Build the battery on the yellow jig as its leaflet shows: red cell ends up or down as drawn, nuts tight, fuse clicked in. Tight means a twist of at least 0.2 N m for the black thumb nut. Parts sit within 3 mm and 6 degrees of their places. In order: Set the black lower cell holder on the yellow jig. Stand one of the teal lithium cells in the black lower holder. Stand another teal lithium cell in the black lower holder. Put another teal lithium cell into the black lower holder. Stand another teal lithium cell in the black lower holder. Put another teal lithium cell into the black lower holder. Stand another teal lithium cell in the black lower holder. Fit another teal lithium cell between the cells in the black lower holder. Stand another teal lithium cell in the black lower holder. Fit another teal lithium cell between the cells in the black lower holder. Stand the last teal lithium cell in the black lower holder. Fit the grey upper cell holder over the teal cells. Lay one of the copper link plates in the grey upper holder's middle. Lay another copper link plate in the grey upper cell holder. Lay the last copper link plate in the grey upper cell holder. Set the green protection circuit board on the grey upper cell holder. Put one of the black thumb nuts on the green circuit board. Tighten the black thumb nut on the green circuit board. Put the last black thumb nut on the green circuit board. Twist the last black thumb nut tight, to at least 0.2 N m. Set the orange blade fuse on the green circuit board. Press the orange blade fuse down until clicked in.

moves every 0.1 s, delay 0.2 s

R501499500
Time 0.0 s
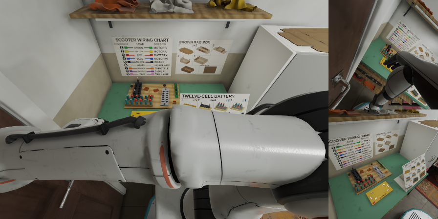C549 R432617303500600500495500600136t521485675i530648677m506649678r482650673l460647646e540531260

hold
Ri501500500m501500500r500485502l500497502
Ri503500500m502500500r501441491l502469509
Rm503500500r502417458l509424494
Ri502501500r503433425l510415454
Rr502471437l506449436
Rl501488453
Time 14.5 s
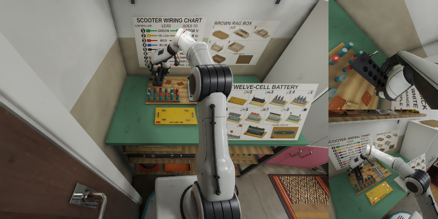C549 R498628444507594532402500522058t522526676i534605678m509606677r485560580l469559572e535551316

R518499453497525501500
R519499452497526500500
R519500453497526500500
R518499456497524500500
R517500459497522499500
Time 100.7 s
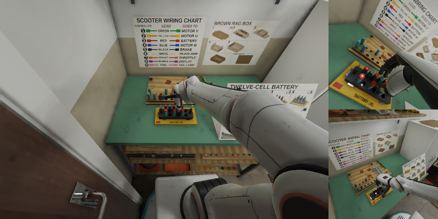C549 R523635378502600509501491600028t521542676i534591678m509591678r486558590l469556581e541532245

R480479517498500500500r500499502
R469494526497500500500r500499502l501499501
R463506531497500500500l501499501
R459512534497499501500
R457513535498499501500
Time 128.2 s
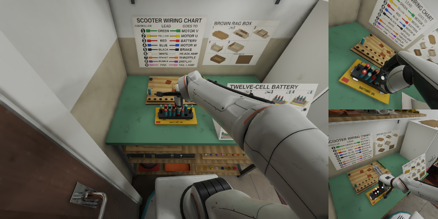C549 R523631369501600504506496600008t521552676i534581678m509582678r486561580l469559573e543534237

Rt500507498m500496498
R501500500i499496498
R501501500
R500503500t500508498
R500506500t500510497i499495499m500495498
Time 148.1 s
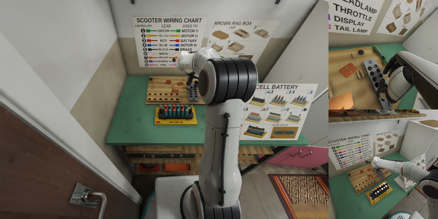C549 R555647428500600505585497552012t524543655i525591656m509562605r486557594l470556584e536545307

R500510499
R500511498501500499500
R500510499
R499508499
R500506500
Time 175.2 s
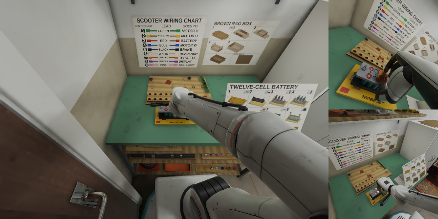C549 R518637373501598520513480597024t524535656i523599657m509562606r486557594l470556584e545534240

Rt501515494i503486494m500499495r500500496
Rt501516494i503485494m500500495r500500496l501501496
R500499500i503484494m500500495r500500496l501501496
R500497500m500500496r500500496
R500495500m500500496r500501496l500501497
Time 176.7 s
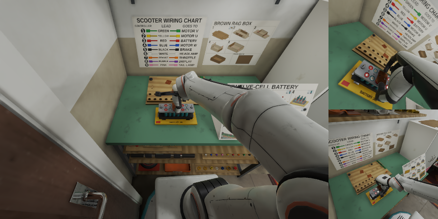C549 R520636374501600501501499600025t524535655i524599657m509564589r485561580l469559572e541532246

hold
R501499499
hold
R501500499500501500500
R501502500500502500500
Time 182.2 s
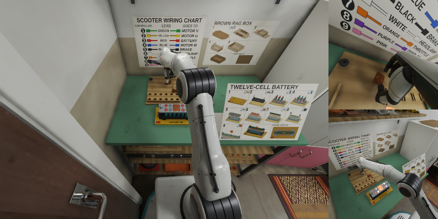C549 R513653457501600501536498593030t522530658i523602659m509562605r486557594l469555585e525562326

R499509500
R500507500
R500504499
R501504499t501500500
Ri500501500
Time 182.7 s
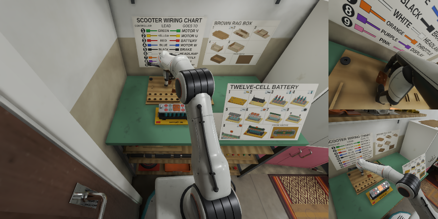C549 R512656458501600502536498593030t522530658i523602659m509562605r486557594l469555585e525563327

R501504499
Ri500501500
hold
Rt502503498i501498498
Rt502505498i501495498
hold
Rt500503499i500496499
Rt499498501i500499500
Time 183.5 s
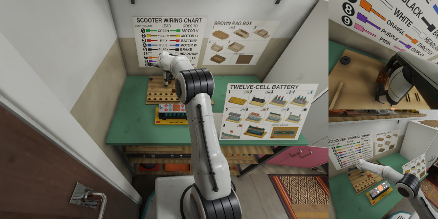C549 R512657458501600502536498593025t524534655i524598657m509562605r486557594l469555585e525563327

Rt500502500i501495498m500500499r500500498l501500499
Rt501509499i502489497m500500495r500500496l501501496
Rt501514497i502485494r500500496
Rm500500495r500500496l501501496
R501500499t502516494i503483494m500500496r500500496l501501497
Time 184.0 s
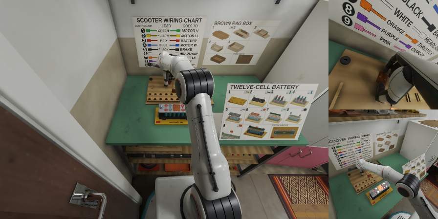C549 R512657458501600502536498593025t523534656i524598657m509562601r486557591l470556581e525563327

R501499499m500500496r500501496l501501497
R501495499m500500496r500501496l500501497
R500491498t501516494m500500496r500501496l500501497
R500488496m500500496r500501496l500501497
R500487493m500500496r500501496l500501497
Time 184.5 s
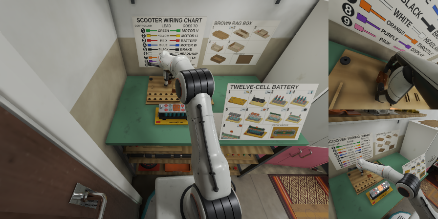C549 R512656458501600502536498593025t524534656i524597657m509562594r486558584l470558576e525563326

R501485482500498500500
R500485470500496500500m500502498r499502498l500501498
R499484459500495500500
R499485452499494500500
R499486447499494500500
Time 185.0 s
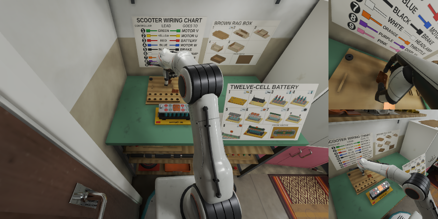C549 R511648446501600503532497595025t524534656i524597657m509564590r486560580l469560573e527552315

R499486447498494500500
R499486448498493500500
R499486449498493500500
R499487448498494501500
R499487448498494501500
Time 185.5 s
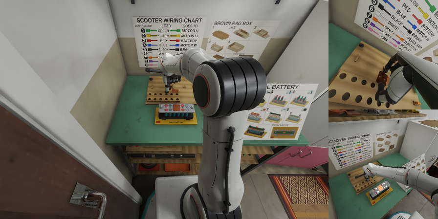C549 R510641418501600503520497598026t524534656i524597657m509564590r485560580l469560572e531537290

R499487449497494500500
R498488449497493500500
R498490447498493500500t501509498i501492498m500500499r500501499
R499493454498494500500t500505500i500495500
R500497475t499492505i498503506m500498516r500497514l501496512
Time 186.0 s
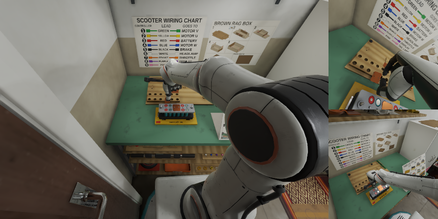C549 R509635391501600503508497600001t525550650i527580651m509564590r485560580l469560572e538531264

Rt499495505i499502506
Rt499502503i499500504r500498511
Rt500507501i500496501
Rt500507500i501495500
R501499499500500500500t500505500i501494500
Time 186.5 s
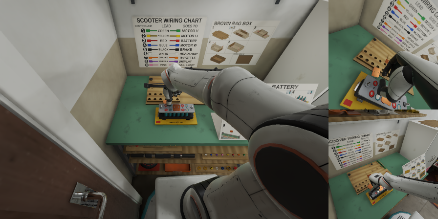C549 R509634384501600501505499600000t524551655i526580657m509562605r486557594l469556584e539531258

R501500500501498500500t500495500i499507499
R500500501502494500500t500487500i498515499
R499499502502489499500t500483500i498517499
R499499502502485498500t499485501i498514500
R499500503503482498500
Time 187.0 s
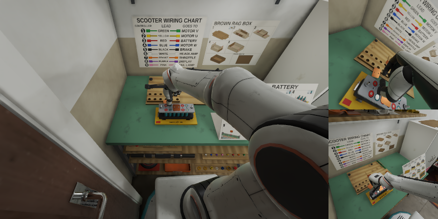C549 R509634385502600503496497600013t524542655i525590656m509562605r486557594l469556584e540531258

R499500503503482499500t499497499
R500499503503483499500t500500499
R500499503503484499500
R499499502503485499500
R499499503503485499500
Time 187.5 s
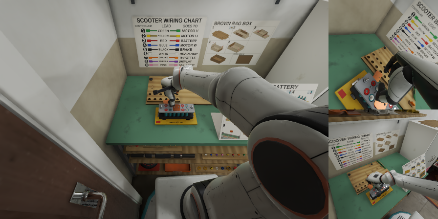C549 R508634387504599509464493593025t523534655i524598656m509562605r486557594l469556584e539531259

R499499503503484500500
R500500503502483499500
R499500504503481498500
R499499505504478498500
R499500505504476497500
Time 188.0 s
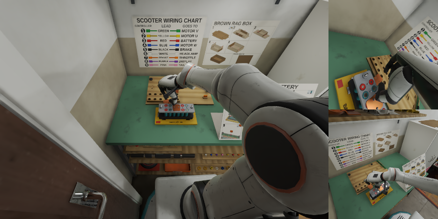C549 R508634389505599516437491577024t523534655i524599656m509562605r486557594l469556584e539531263

R499501505504475496500
R499505505504474495500
R499508505504474494500
R499512505503474493500
R499516505503474492500
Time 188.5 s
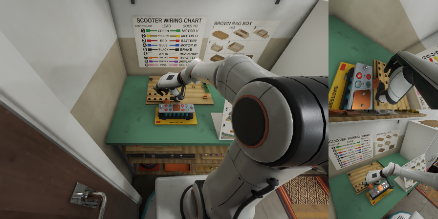C549 R507636393504597526408494539024t523534655i524599656m509562605r486557594l469556584e539532274

R499518505503475492500
R499518505503475492500
R500517505503478492500
R500517504503480493500
R500514502502487495500
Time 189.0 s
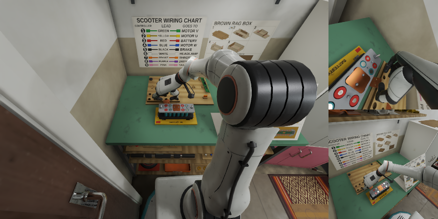C549 R506645396505594534401508493024t523534655i524599656m509562605r486557594l469556584e538536288

R500510501501493498500
R500504500
hold
R500499499500500500500
hold
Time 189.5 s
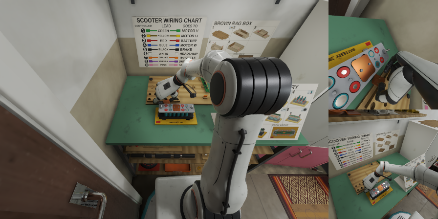C549 R506650398505593537403513479024t523534655i524599656m509562605r486557594l469556584e538538293

hold
hold
hold
R501499498
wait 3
R501500500
R502501501
R504503501
R505505502
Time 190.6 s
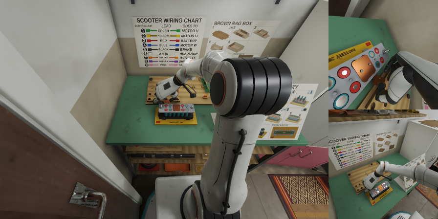C549 R506650397505593537403513479024t523534655i524599656m509562605r486557594l469556584e538538294

R504506502
R503507503501500499500
R502507502
R501506502
R501504501
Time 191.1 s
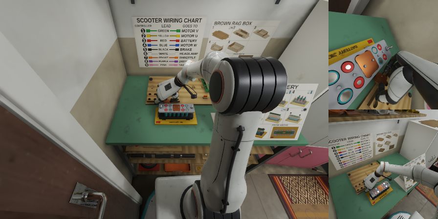C549 R508654399505593537403514479024t523534655i524599656m509562605r486557594l469556584e538539296

hold
R500500499
hold
hold
hold
Rt501506500i501495500
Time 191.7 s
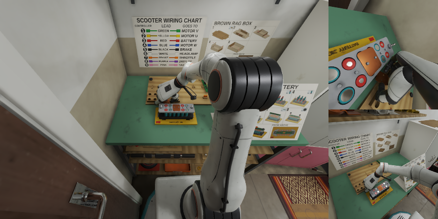C549 R508656400506593537403514479024t523534655i524599656m509562605r486557594l469556584e538539297

hold
Ri501495500
Rt500498500i500499500
Rt500501498i500497498m500500499r500500499l501500499
Rt500504498i501494498m500499495r500500496l501500496
Rt500507498i501493497
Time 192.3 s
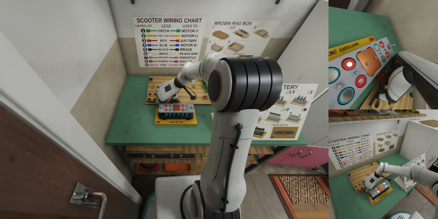C549 R508656400506593537403514479019t524537655i524594657m509562605r486557594l470556584e538539297

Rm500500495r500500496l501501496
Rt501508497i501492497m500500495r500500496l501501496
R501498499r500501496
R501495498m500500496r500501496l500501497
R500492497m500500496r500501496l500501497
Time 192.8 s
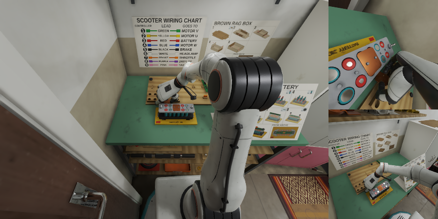C549 R508656400506593537403514479019t524537655i524594656m509561597r486557587l470557578e538539297

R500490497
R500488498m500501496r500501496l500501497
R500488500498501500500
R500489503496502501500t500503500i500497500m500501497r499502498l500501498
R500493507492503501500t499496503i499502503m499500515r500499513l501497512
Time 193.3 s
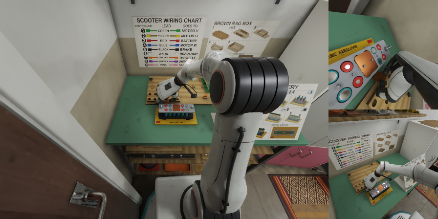C549 R508651399506593536403514480008t525545652i525586654m509562591r486558581l469559573e538538295

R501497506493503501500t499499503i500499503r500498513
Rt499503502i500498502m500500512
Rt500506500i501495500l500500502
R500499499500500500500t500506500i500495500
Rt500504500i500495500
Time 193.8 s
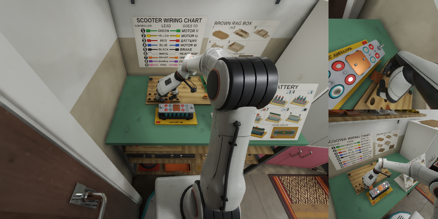C549 R508649401505596529402511482004t524547655i526584657m509562605r486557594l470556585e538540299

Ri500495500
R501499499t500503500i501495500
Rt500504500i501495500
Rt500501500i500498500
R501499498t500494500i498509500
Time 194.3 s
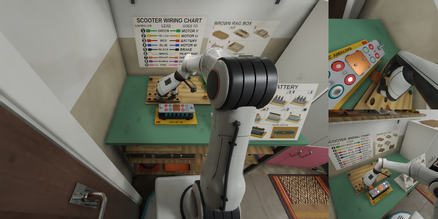C549 R508649401505596528402511482000t524553655i526577657m509562606r486557594l470555585e538540299

R501500497501500501500t500487500i498516499
R501501497503501502500t500484502i498517499
R501502496504501502500t499487500i498514499
R501503494505501502500t499492500i499508500
R501503493505501503500t500497499
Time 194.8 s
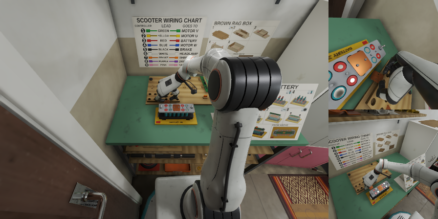C549 R508650400504595531402510483020t524537656i524596656m509562606r486557594l470555585e538539297

R501503494505502503500
R501503494505502503500
R501502495504501502500
R501501496503500501500
R501501498501500501500
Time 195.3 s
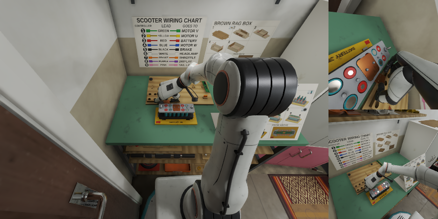C549 R508652398500592540401506487025t524534655i524599656m509562606r486557594l470555585e539537292

hold
R500499499
hold
hold
R501500499
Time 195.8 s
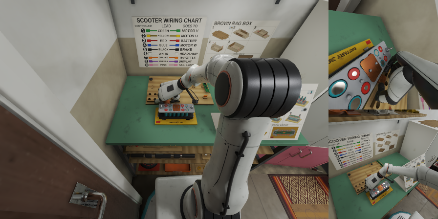C549 R508652397500591540401506487025t524534655i524599656m509562606r486557594l470555585e539537292

R500502500
R500504501
R499506502
R500507502
R500506502
R500504502500499500500
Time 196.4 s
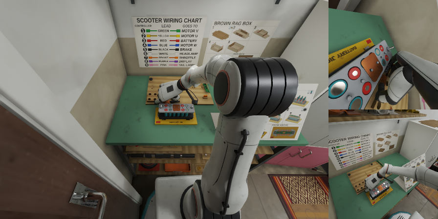C549 R507655398500592540401506487025t524534655i524599656m509562606r486557594l470555585e539538294

R500503501
hold
hold
R501499499
hold
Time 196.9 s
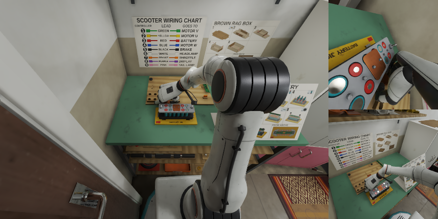C549 R507657399499592540401506486025t524534655i524599656m509562606r486557594l470555585e539539296

Rt500502500
Rt501508500i501495500
hold
Rt500504500i500495500
Rt499497500i500499500
Rt499500498i500497498m500500498r500501498l500500498
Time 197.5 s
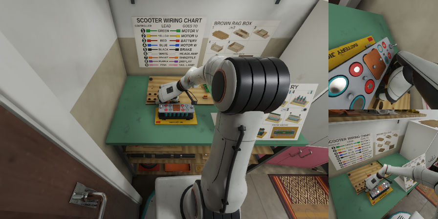C549 R507657399499592540401506486018t525540655i524596657m509562606r486557594l470555585e539538295

Rm500500496r500501497l500500497
Rt500503499i500496499m500500496r500501497l500501497
R500498499m500500497r500500497l501501498
R500495498m500500498l501501498
R501493497t501504499
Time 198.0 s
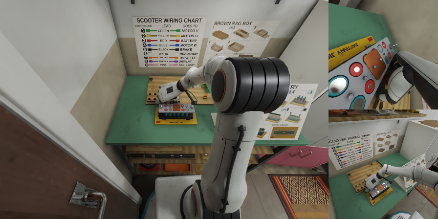C549 R507657399499592540401506486018t524538654i524594656m509562601r486558590l470556581e539538295

R501489497m500500499l500500499
R501487498m500500499
R500486501498501500500
R500488505494502501500
R499492511490503501500
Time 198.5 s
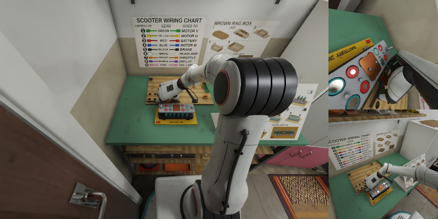C549 R507651399500592539401505486018t524539654i524594656m509562599r486558589l470557580e539537293

R499497517486504501500
R499501521483505500500
R499503523482505500500
R499502522482505501500
R499502521483505501500
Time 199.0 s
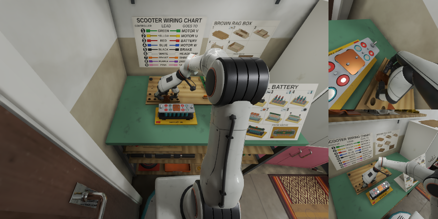C549 R507651407500599513400501493018t524539654i524594656m509562599r486557589l470557580e539546310

R500501517487505501500
R500501512491504501500
R500500506496502500500
R500500502
hold
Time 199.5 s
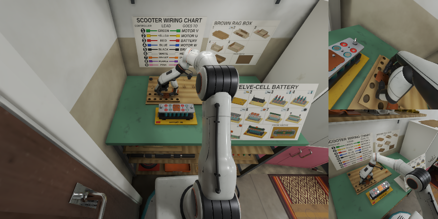C549 R506652413499600491400499500018t524539654i524594656m509562599r486557589l470557580e540560325

hold
R500500499499500501500
R500502500498500501500
R501504500497500501500
R501504500497499500500
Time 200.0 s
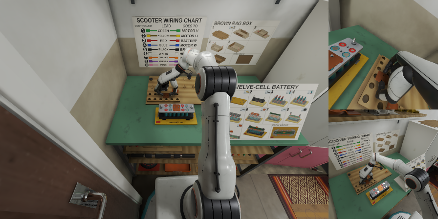C549 R506652413499599489400499500018t524539654i524594656m509562599r486557589l470557580e540561326

R501504500498499500500
hold
R500500499
Rt500504499i501496498m500500499r499501499
hold
